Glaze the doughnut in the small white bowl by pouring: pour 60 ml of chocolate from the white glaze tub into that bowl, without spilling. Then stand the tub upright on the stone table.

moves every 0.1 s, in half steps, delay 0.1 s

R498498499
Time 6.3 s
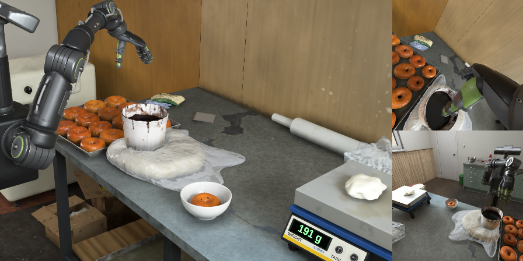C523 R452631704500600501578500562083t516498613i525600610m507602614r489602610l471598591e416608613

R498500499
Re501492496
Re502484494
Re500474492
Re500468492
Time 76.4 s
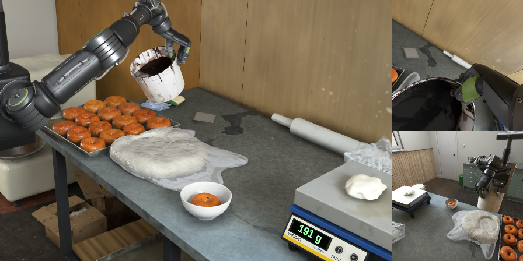C523 R492626693498600502594501534000t518538612i524555611m508555615r489545609l472553598e444595609

R544514435i498484492m498487493
R553518423m499489494
R562522413501500502500i497487494r500502501e529520429
R568524406e526524426
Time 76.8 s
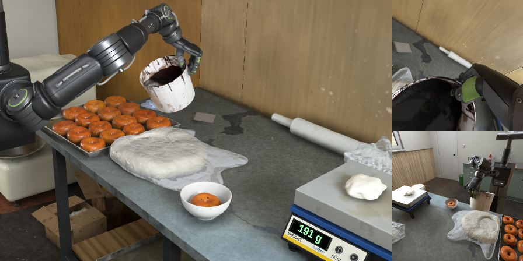C523 R502631680498600503594501534000t518539612i526555611m506554615r489545609l472553598e448596598

R574530399i497485494m500491496e521528427
R577532394499500504500t502528485i497483492m501492496e518530432
R580532391e515536436
R580532393499500502500e510536445
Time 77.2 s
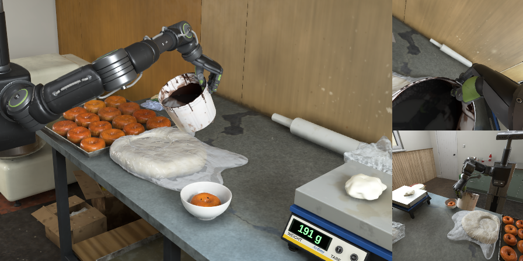C523 R519640660499600504594499534001t517539612i525556611m505556615r489547610l472553598e453601583

R580532393i497486494m500489495r500497499
R577532394499500502500t503528486i497488495m499488494
R573532401i497487494m499487494
R567528408499502502500i497484493m500488494
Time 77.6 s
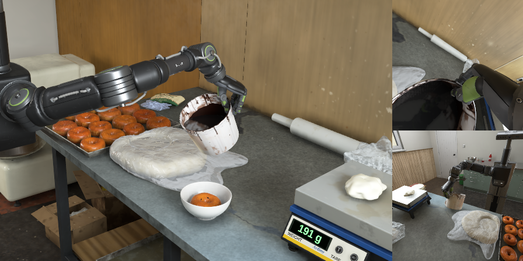C523 R536649639500600504594498534001t517539612i525555611m505556615r489548610l472553598e455608573

R559526418i497487494m500490495
R550520428499500502500m498486492
R538516442499500502500t503529485m497484492
R528510456i498485493m499489494
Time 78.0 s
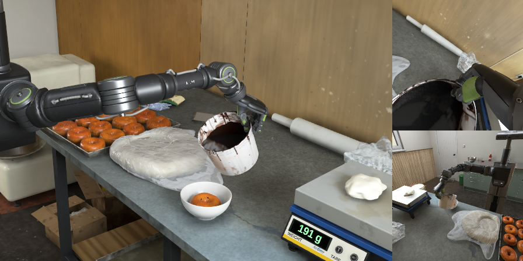C523 R549656622502600504594497534000t517538612i523554610m506555615r489547610l472553598e457613571

R513506472
R501498488m500491496
R492494498i497486494m502494498
hold
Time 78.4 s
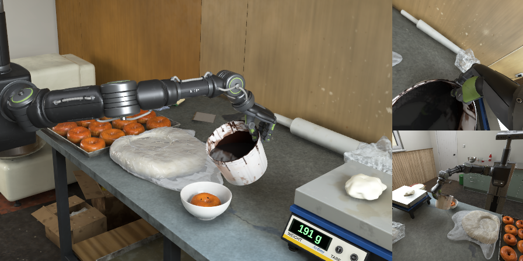C523 R554660617502600504594496534000t516538612i525555611m504555615r489548610l472553598e458616572

Ri497488495m502493497
Ri496490496m500489495
Ri496492497m499488494
hold
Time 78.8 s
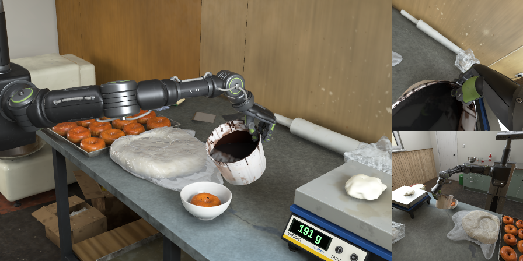C523 R554660617502600504594496534001t516538612i526555611m506556615r489549610l472553598e458616572

Ri497487495m501491496
R486486498i497485493m503497499
R482484499
Rm501491496
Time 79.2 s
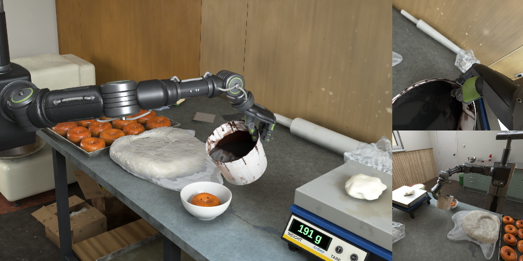C523 R553660617502600504594496534001t516539612i525555611m505556615r489548610l472553598e458616572

Ri497486494m500489495
hold
hold
Rt504529485i496490496m502494497r500496498
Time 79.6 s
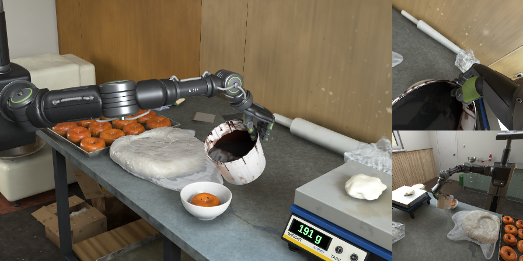C523 R553659617502600504594496534000t516538612i527554611m503555615r489549610l472553598e457616571

Ri496491497m503495498e500508492
R490488499499500502500e499508489
R490490499500500500500i497488495m501490495r499497499e495510488
R491492496502500501500m500488494e493504488
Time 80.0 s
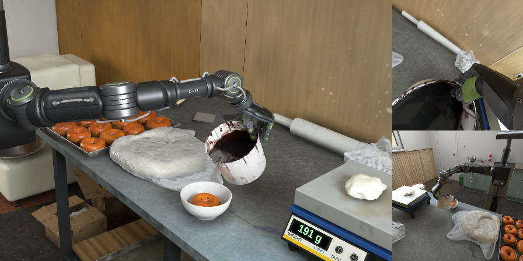C523 R553659618503600504594496534001t516539612i526555611m506557616r490550610l472553598e458617570

R490494499502500499500i496490496m499487493e491502494
R492490500503500497500t505529485i495495498m498485492r500493497e492500492
R490494499501502498500m496483491r500491496e492504492
R492490500501502498500i496491496m498485492r500493497e494500492
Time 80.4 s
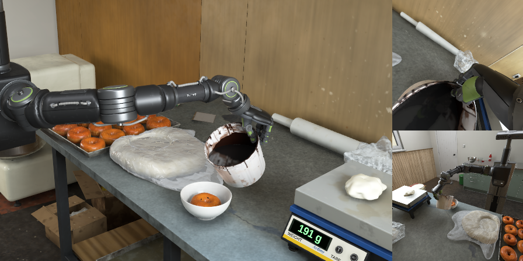C523 R552661617508600506594491534000t517539612i526555611m507556615r489549610l472553598e457618567

R491494502501500498500i497488495m499488494r499498499e494500492
R492494500502500501500t503529485i497486494m499489495r499500500e493500494
R492490500502500501500i497487494m500491495e494500498
Ri496492496m499489494r500497498e498502501
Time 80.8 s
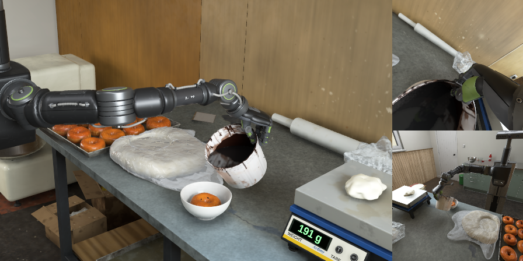C523 R553662617511599508593487533000t517539612i526554610m506555615r489549610l472553598e456618564

Ri498487494m500490495r500495498
Ri499484493m500489495r500496498
Rt503528486i498485493m500490495r500497499
Rm499489494r500497499
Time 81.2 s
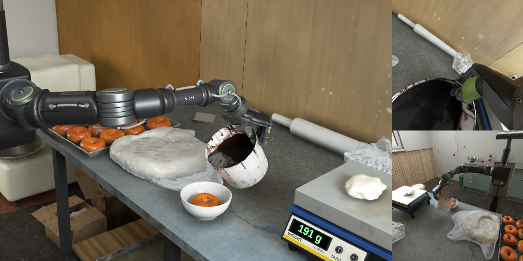C523 R553662617512599508593486533000t518539612i524555611m507556615r489548610l472553598e456619564

Ri498487494m497485492
Ri497488495m500490496r500496498
R494488498i497487494m503496499
Rm501492496
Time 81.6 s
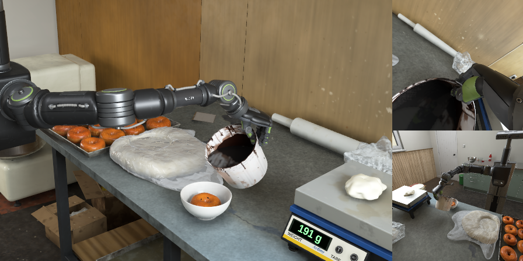C523 R553662617512599508593486533000t517539612i525555611m505555615r489547610l472553598e456619564

Ri496493497m500490495r499498499
Rt504529485i496496498m499488493
hold
Ri496491496m500489494r500495498
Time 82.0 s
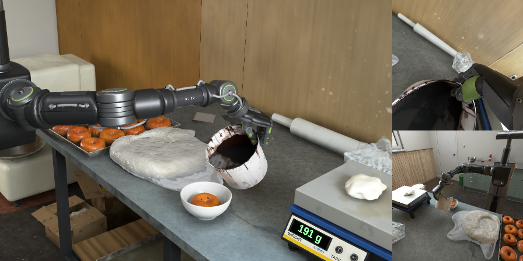C523 R553662617512599508593486533000t517539612i528555611m506556615r489549610l472553598e456619564

Ri496488495m498487493
Rm497485492
Ri496490496m496483491
Ri495492497r500497499
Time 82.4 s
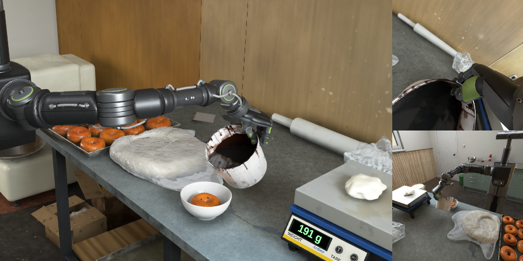C523 R553662617512599508593486533000t518539612i528555611m508556615r489548610l472553598e456619564

Rm498487494
Ri496488495m499489494
Ri497486494m499489495
hold
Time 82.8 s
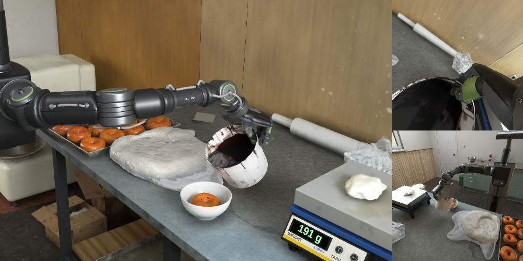C523 R553662617512599508593486533000t518539612i525556611m506555615r489547609l472553598e456619564

hold
Rt502528485i497485493m500491495
Rm501492496
hold
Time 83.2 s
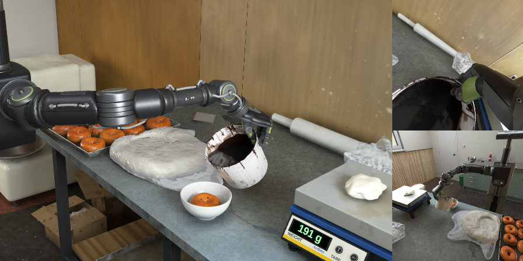C523 R553662617512599508593486533000t518539612i525555611m505554615r489547609l472553598e456619564

Ri497489495
Ri496491496m499489494
Ri496493497m498487494
hold
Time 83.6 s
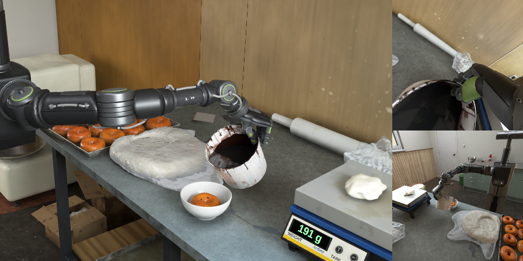C523 R553662617512599508593486533000t517539612i528554611m507555615r489549610l472553598e456619564

Ri497488495m498487493
Rm497485492
R490486499
Rt504528485i495495498m499488494
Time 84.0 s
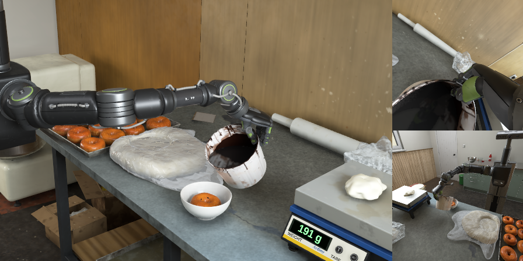C523 R553662617512599508593486533000t517539612i529553610m506555615r489549610l472553598e456619564

Rm499490494r499496498
Ri496494497m500491495
Rt503528486i496488495m502496498
Ri496485494m503497500
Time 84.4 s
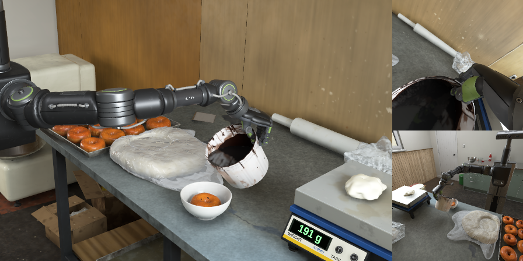C523 R553662617512599508593486533000t518540612i526556611m504555614r488547609l472553598e456619564

Ri496486494m501492497
Rm500489495
hold
hold
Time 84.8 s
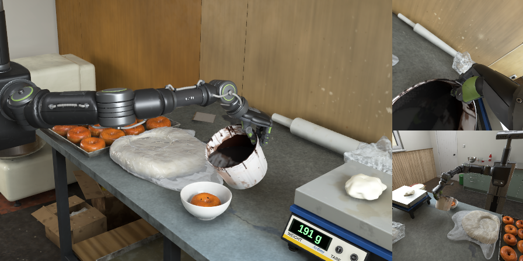C523 R553662617512599508593486533000t517539612i525554610m505555615r488548610l472553598e456619564

hold
Rm500491496
hold
hold
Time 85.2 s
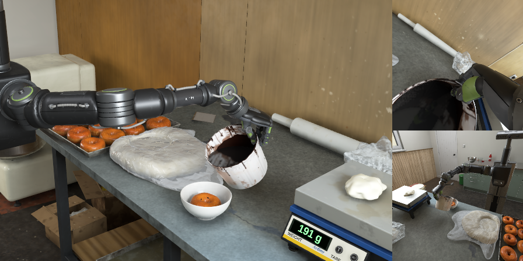C523 R553662617512599508593486533000t517539612i525554610m504555615r488548609l472553598e456619564

Rt503529485m502494497
R490486499499500502500
R490484499500500500500
R490482499501500498500m500489495
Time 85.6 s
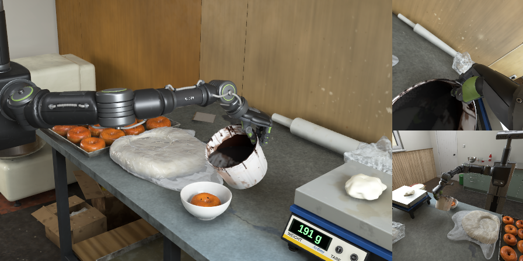C523 R553662617512599508593486533000t517539612i525554610m506555615r488548610l472553598e456619563

R490482499502500499500m499488494
R490484499502500499500m498487493
R490484499501502498500m497485492
hold
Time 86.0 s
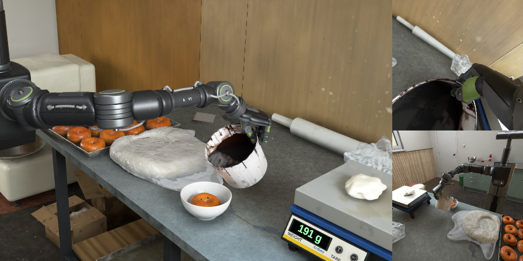C523 R552661617516598510593481533000t517539612i525554610m507555615r488548609l472553598e455619561

R492486500499500502500m498487493
Rm499489494
hold
hold
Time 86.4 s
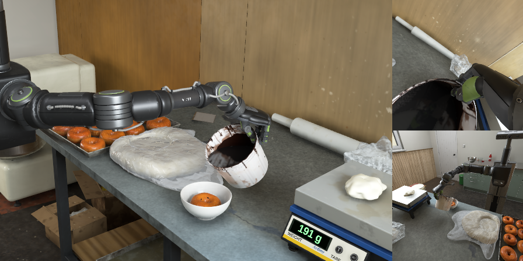C523 R553661617518598510592480533000t517539612i525554610m507555615r488548609l472553598e455619560

R490486499m498487493
hold
hold
Rm499488494
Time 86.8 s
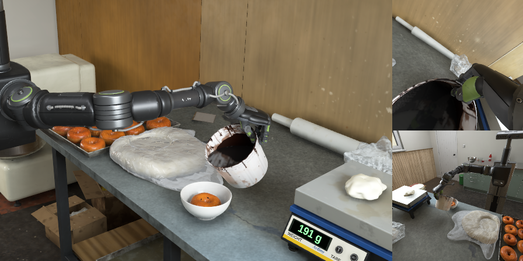C523 R552661617518598510592480533000t517539612i525554610m507555615r488548609l472553598e455619560

hold
Rm500490495
Rm502494498
hold
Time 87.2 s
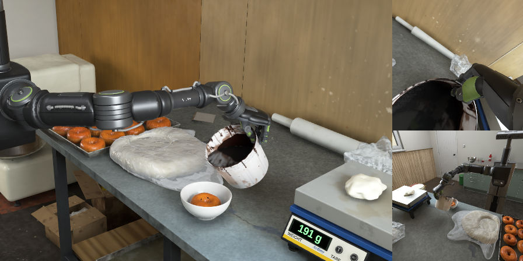C523 R552661617518598510592480533000t517539612i525554610m504554615r488547609l472553598e455619560

Rm498487493
hold
hold
R490488499499500502500
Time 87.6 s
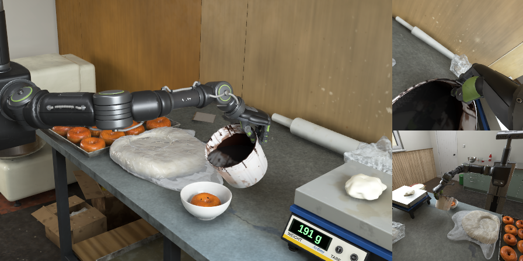C523 R552661617518598510592480533000t517539612i525554610m507555615r488548609l472553598e455619560

R490486499500500500500
R490486497502502499500
R490484497502502499500
R488484497502500499500
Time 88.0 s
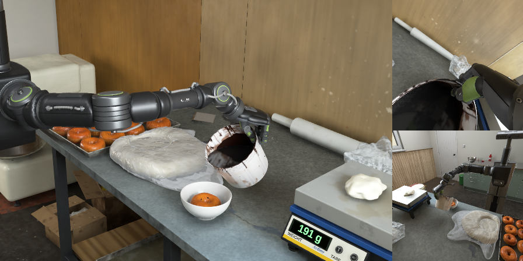C523 R552660617520597511592478532000t517539612i525554610m507555615r488548610l472553598e454619559

R488482497501500496500
R488484497501500496500
R490486497501500498500
R490486497502500501500
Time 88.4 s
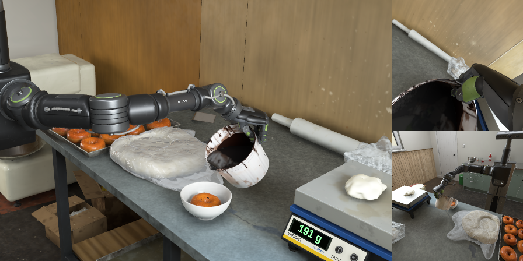C523 R552660616524596512591473532000t517539612i525553610m507555615r488548609l472553598e453620556

hold
R490486499499500502500
hold
R492488500
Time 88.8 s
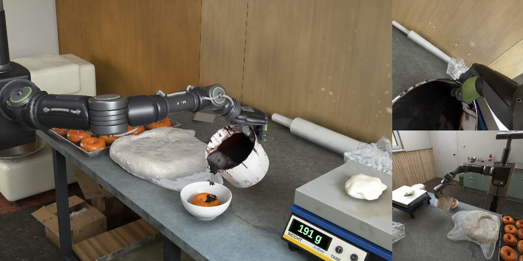C523 R552659616526596513590471532000t517539612i525553610m507554615r488548609l472553598e453620555

hold
hold
hold
hold
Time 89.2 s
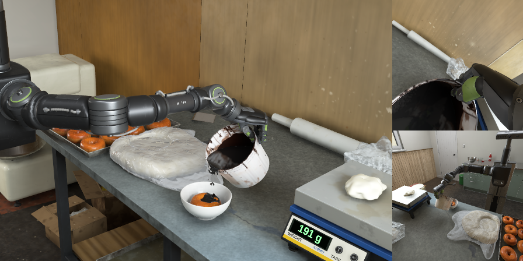C523 R552660616526596513590471532000t517539612i525553610m507554615r488548609l472553598e453620555

R491488502
hold
hold
hold
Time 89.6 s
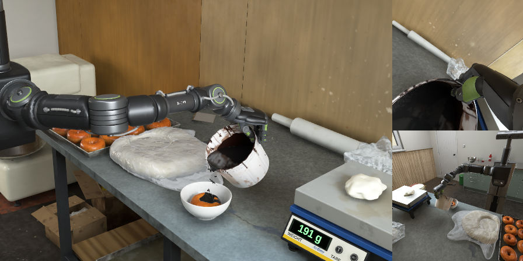C523 R552660616526596513590471532000t517539612i525553610m507554615r488548609l472553598e453620556

hold
hold
Rt505529484
hold
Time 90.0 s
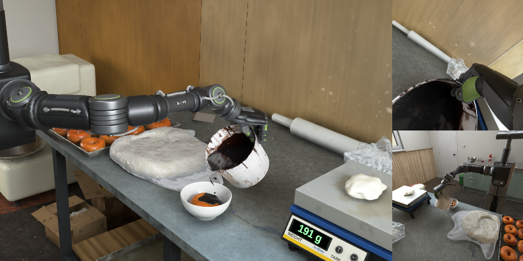C523 R552660616526596513590471532000t517539612i525553610m507554615r488548609l472553598e453620556

hold
hold
hold
R492486500499502502500
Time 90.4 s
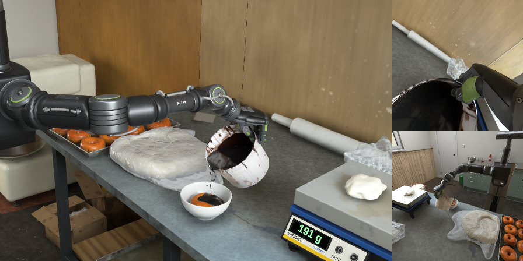C523 R552660616526596513590471532000t517539612i525553610m507554615r488547609l472553598e453620556

hold
R490488499501500502500
hold
R492488498499500502500
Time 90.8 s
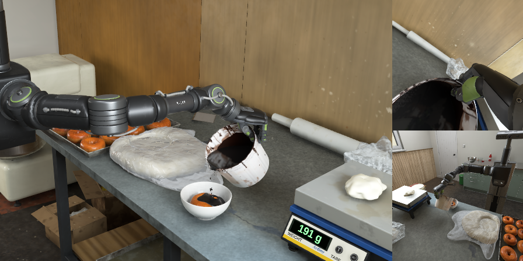C523 R552659616527595513590470531000t517539612i525553610m507554615r488547609l472553598e453620555

hold
hold
hold
hold
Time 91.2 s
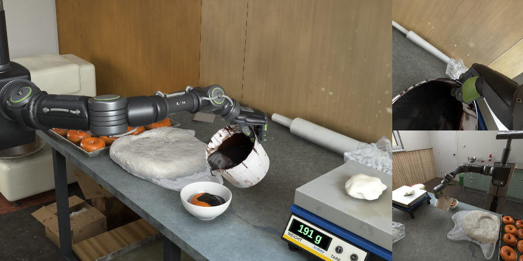C523 R552659616528595513590469531000t517539612i525553610m507554615r488547609l472553598e453620555

hold
hold
hold
hold
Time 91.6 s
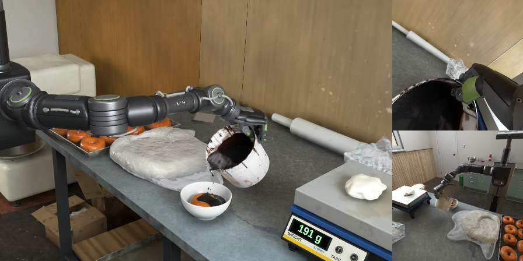C523 R552659616528595513590469531000t517539612i525553610m507554615r488547609l472553598e453620555

hold
hold
hold
hold
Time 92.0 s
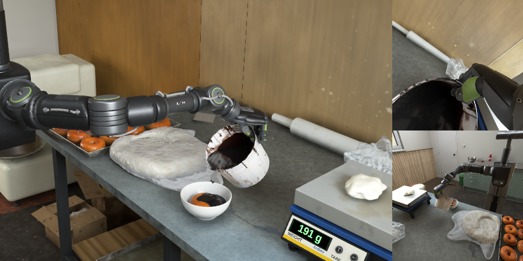C523 R552659616528595513590469531000t517539612i525553610m507554615r488547609l472553598e453620555

hold
hold
hold
hold
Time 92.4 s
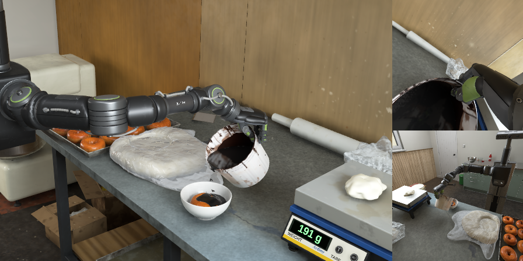C523 R552659616528595513590469531000t517539612i525553610m507554615r488547609l472553598e453620555

hold
hold
hold
hold
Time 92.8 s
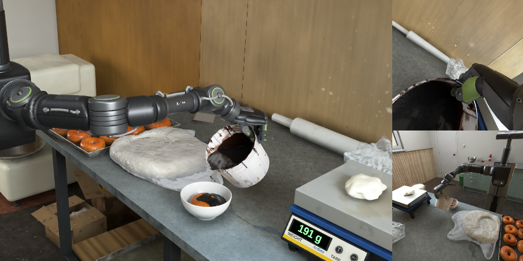C523 R552659616528595513590469531000t517539612i525553610m507554615r488547609l472553598e453620555

R490486499499500502500
hold
hold
hold
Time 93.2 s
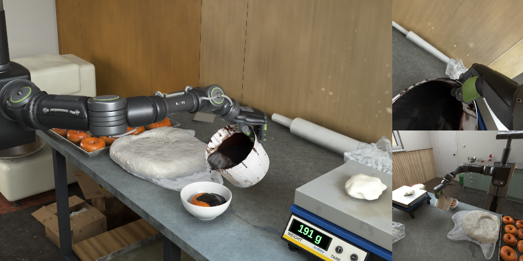C523 R552659616528595513590469531000t517539612i525553610m507554615r488547609l472553598e452620555

hold
R492488500501500502500
hold
hold
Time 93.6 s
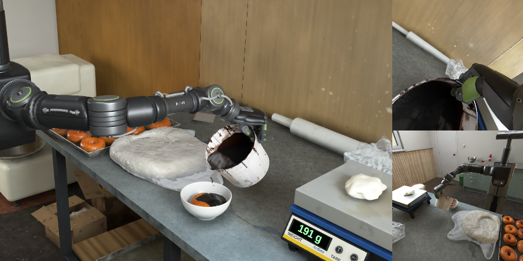C523 R552659616529595514590468531000t517539612i525553610m507554615r488547609l472553598e452621554

hold
hold
hold
hold
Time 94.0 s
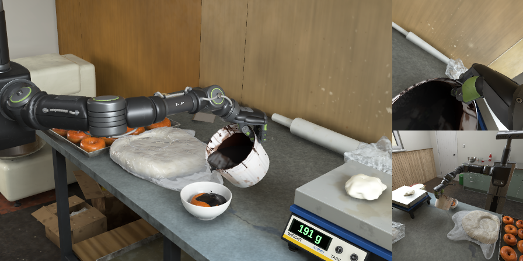C523 R552659616529595514590468531000t517539612i525553610m507554615r488547609l472553598e452621554

hold
hold
hold
R493490502498500508500
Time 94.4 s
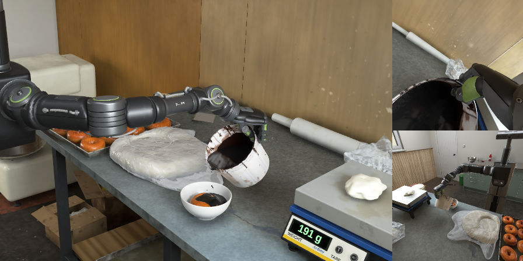C523 R552659616529595514590468531000t517539612i525553610m507554615r488547609l472553598e452621554

R495492505495500511500
R497494505494500515500
R495494505494500515500
R495494503496500514500
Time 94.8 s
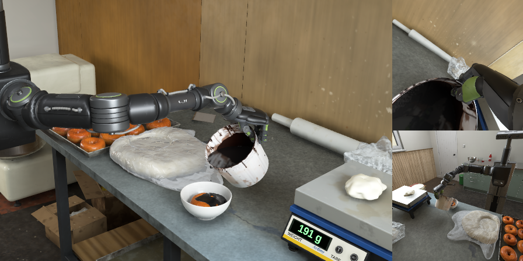C523 R552660617524596512591473532000t517539612i525553610m507554615r488547609l472553598e454620557

R493492502497500512500
hold
R491488502498500506500
hold
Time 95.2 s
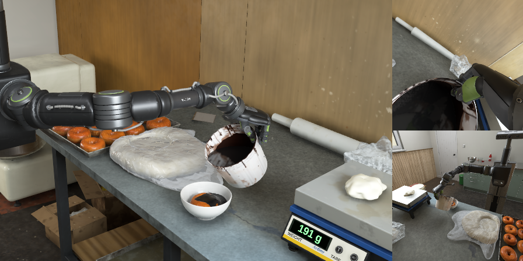C523 R552661617519598510592479533000t517539612i525554610m507554615r488547609l472553598e455619560

hold
hold
hold
hold
